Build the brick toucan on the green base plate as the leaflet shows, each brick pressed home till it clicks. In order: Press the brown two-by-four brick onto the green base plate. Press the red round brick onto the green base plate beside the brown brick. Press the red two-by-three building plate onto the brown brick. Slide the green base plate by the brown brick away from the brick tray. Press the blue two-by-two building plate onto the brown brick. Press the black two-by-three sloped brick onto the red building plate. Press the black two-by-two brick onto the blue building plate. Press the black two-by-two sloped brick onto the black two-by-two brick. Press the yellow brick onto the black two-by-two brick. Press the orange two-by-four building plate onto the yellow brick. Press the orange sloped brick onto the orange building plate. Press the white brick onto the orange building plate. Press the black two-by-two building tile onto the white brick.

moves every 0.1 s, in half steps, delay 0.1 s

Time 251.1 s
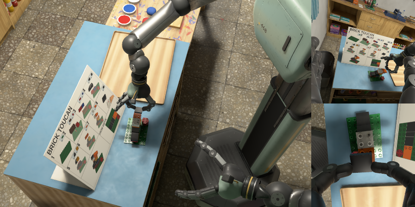C558 R491812436497597476401501515025t500476629i523592637m500519630r477592637e533739519 L534725337412525540534473590126t500576645i523426647m500426647r477426647e655747332

R491512469530496494500e455458388
R495520485525498497500e472464412
R498524499515500499500e487480450
R501520503e494490476
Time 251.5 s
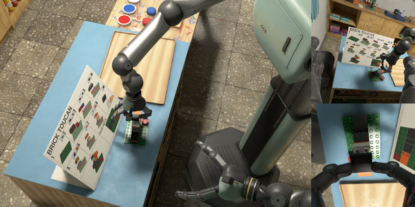C558 R489816430501600497401502513025t500476629i523592637m500519630r477592637e523730496 L534725337412525540534473590126t500576645i523426647m500426647r477426647e655747332

R502512505
hold
R502500501
hold
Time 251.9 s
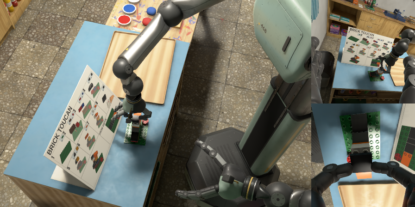C558 R489818430501600498401501514025t500476629i523592637m500519630r477592637e522728493 L534725337412525540534473590126t500576645i523426647m500426647r477426647e655747332

Rm500496498
R502506501500498500500i500499501
R504512501499496502500r500499501
R504512501
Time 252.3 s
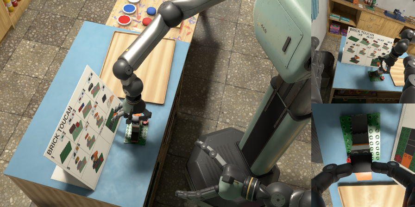C558 R489819430501600498401501513025t500476629i523592637m500519630r477592637e522729493 L534725337412525540534473590126t500576645i523426647m500426647r477426647e655747332

R503508503500498500500
R502506501
R502504501
hold
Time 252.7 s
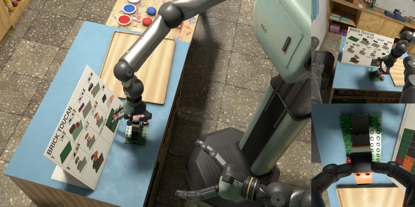C558 R489821430501600498401501511025t500476629i523591638m500519630r477591638e523729492 L534725337412525540534473590126t500576645i523426647m500426647r477426647e655747332

hold
R501498503t500504499i500498501m500494498r500498501
R501496503i500495503m500493497r500494503
R501494503i500493504m500494498r500493504
Rt500503499m500496498
R503500503i500498501r500499501
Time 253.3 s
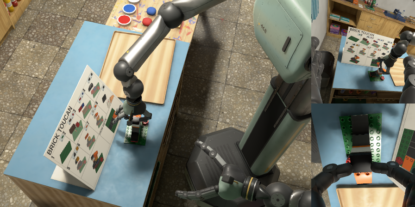C558 R489821429501600498401501511025t500476630i523586641m500519630r477585641e523729492 L534725337412525540534473590126t500576645i523426647m500426647r477426647e655747332

R503504503i500501499r500502499
R501508503i500502499
R501512503i500502499r500502499
R500516504i500501500m500495499r500501500
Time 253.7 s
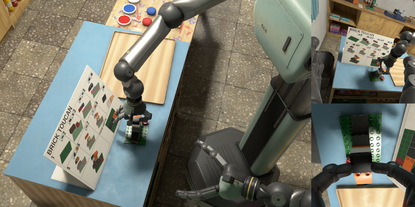C558 R489821429500600498401501511025t500476629i523586641m500519630r477586641e523730492 L534725337412525540534473590126t500576645i523426647m500426647r477426647e655747332

R500518504t500504499i500497502m500494499r500498501
R500516504i500495503r500495503
Ri500497501m500495499r500497501
R502508505i500501499r500501500
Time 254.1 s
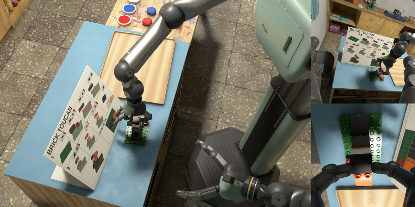C558 R489823429500600498401501511025t500475628i523584642m500519629r477584642e523730492 L534725337412525540534473590126t500576645i523426647m500426647r477426647e655747332

R502504505i500504498r500503498
Ri500504498r500504498
hold
hold
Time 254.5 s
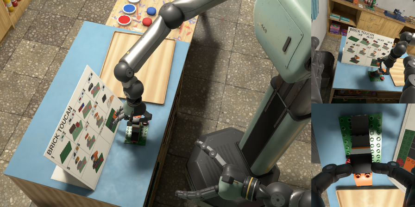C558 R489822429501600498401501511025t500476628i523587641m500519629r477586641e523730492 L534725337412525540534473590126t500576645i523426647m500426647r477426647e655747332

R500504504
Rt500503500i500501499m500496500
R500500504t500501500i500501500m500499500
R500498504t500499500i500500501m500501500
R500498504i500499501
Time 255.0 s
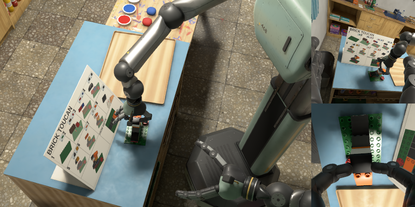C558 R489822429501600498401501511025t500476629i523589640m500519630r477588640e523730492 L534725337412525540534473590126t500576645i523426647m500426647r477426647e655747332

R503494503t500498500m500502500
R503488503i500499500m500502500
R501482503i500506496m500503500r500505497
R501486503i500510493m500503501r500510493
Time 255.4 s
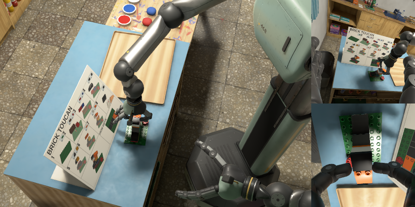C558 R489821430501600498401501511029t500474629i523587641m500521630r477588640e523730493 L534725337412525540534473590126t500576645i523426647m500426647r477426647e655747332

Ri500511492r500511492
Ri500509493r500509493
Ri500507494r500506495
R502498501t500503500i500505495m500499500r500504497
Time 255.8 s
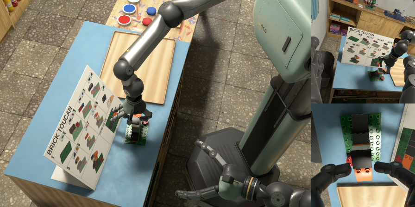C558 R489820430500600498401501511031t500474629i523599633m500523630r477600632e523729493 L534725337412525540534473590126t500576645i523426647m500426647r477426647e655747332

R500498496t500506500i500503497m500495500
R497496490
R499498491m500495500
R501500498t500503500m500495500
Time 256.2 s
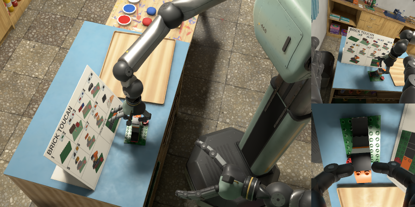C558 R489820428501600498401501511024t500478629i523602629m500520630r477601631e523729491 L534725337412525540534473590126t500576645i523426647m500426647r477426647e655747332

Rm500495500
R500502504t500503500m500495500
R501504503t500503500m500495500
R501506503t500504500m500495500
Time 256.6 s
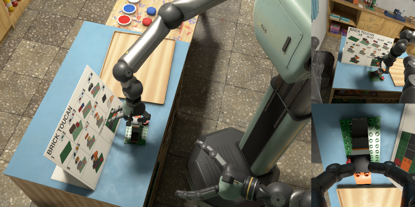C558 R488820428501600498401501511015t500481629i523602629m500514630r477601631e523729491 L534725337412525540534473590126t500576645i523426647m500426647r477426647e655747332

R502510501t500504500m500495500
R502516501t500504500m500495500
R503518503t500504500m500495500
R502524505t500503501m500496501
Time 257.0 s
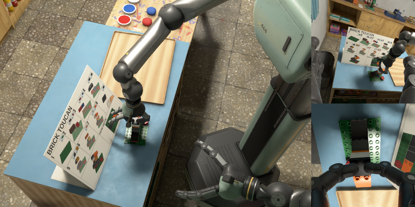C558 R488822427500600498401501511005t500485628i523602629m500508629r477601631e523729490 L534725337412525540534473590126t500576645i523426647m500426647r477426647e655747332

R502524505t500503501
R502520505
R502508507t500502503
R503498508
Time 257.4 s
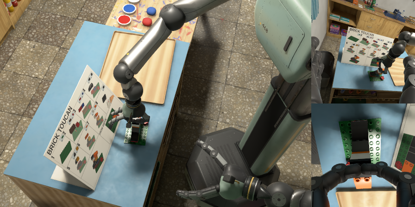C558 R488822427500600498401501511000t500489626i523602629m500503628r477601631e523729489 L534725337412525540534473590126t500576645i523426647m500426647r477426647e655747332

R502496507t500502503
Rt500504501
hold
Rt500501499m500498499
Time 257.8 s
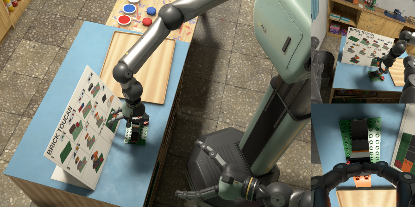C558 R488821427501600498401501511000t500490629i523602629m500505631r477601631e523729490 L534725337412525540534473590126t500576645i523426647m500426647r477426647e655747332

R502500505t500503498i500497503m500493496r500499500
R502496505t500505496i500495504m500489493r500496503
R503490503t500507496i500494505m500488493r500494505
R502484501i500494505r500494504
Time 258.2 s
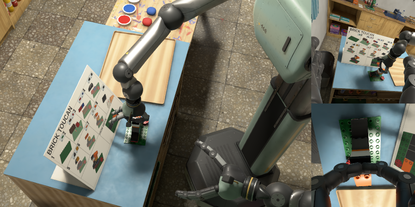C558 R488821428501600498401501511000t500491628i523599632m500504630r477596635e523729490 L534725337412525540534473590126t500576645i523426647m500426647r477426647e655747332

R502480501i500494505m500489493r500496503
R501486503i500493505r500497502
Ri500493504r500499501
Ri500493504
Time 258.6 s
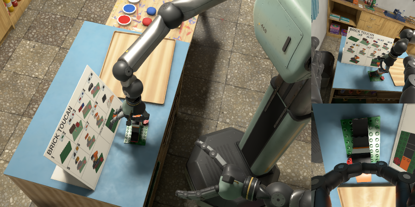C558 R488818428500600498401501511000t500491628i523592638m500503630r477589640e522729491 L534725337412525540534473590126t500576645i523426647m500426647r477426647e655747332

R501498503i500493504
R501496503t500506497i500494503m500489494
R501484503t500495505i500501500m500502504r500504497
R503470503t500473515i500511493m500531516r500509493
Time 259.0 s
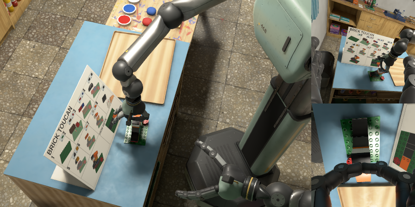C558 R488818428501600498401501511000t500491629i523584642m500503630r477589640e522729491 L534725337412525540534473590126t500576645i523426647m500426647r477426647e655747332

R505458508495502502500t500453516i500516489m500553516r500508494e487482527
R507452516489504502500t500454511i500513491m500549510r500508493
R512452524476506501500i500509493m500532502r500507494
R518458531466508504500m500513499
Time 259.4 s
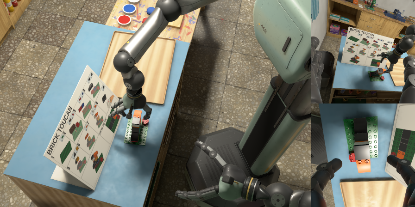C558 R489809429499600492401500513082t500451646i523600632m500551647r477598633e521726498 L534725337412525540534473590126t500576645i523426647m500426647r477426647e655747332

R520462536463508507500i500502498
R522466536463508507500m500501500
R524470539464510505500r500501499
R524472539463510507500m500499500
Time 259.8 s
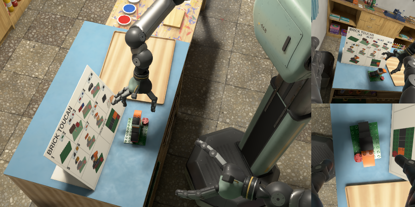C558 R493801436493594466402500520100t500441645i523602629m500559647r477602630e527729524 L534725337412525540534473590126t500576645i523426647m500426647r477426647e655747332

R524472539462508509500
R524474539462508509500
R520476536467508509500
R518480531474506507500
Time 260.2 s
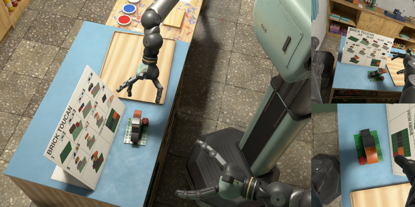C558 R498795443486583446403500525100t500440645i523603629m500558647r477602629e542728548 L534725337412525540534473590126t500576645i523426647m500426647r477426647e655747332

R515484523483504504500
R512486518
R509490510497500501500
hold
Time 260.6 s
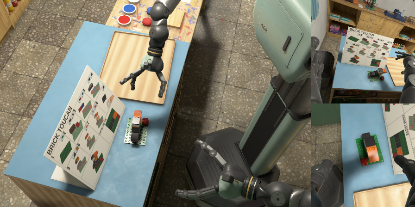C558 R501791448481575436404500528100t500440645i523603629m500558647r477603629e550723559 L534725337412525540534473590126t500576645i523426647m500426647r477426647e655747332

hold
hold
hold
hold
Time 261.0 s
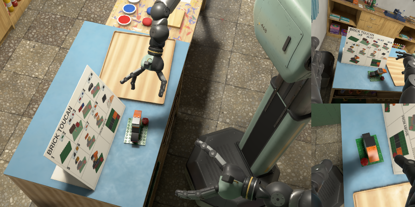C558 R501791448481574436404500528100t500440645i523603629m500558647r477603629e550722559 L534725337412525540534473590126t500576645i523426647m500426647r477426647e655747332

R502500501
hold
hold
hold
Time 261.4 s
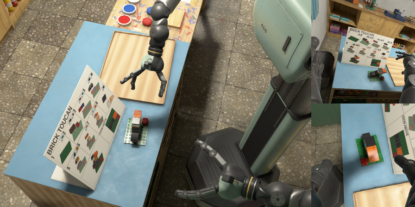C558 R501791448481574436404500528100t500440645i523603629m500558647r477603629e550723559 L534725337412525540534473590126t500576645i523426647m500426647r477426647e655747332

done
